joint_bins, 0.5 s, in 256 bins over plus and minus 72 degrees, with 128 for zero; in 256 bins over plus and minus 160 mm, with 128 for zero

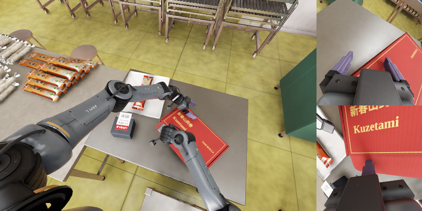R joints 43 -10 -74 60 -42 -51 121, 453 211 878, 30 28 -91, -1 -95 -30, 0. L joints 62 24 -107 37 -7 38 77, 673 172 883, 35 -71 -61, -80 -56 20, 94. Torso joints 551. Base. Head 43 60. Camera 210 46 1669, 37 35 -86, 68 -73 0

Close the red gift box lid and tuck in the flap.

128 129 126 132 132 127 128 27 128 130 128 134 128 124 127 255 126 128 128 128 128 128
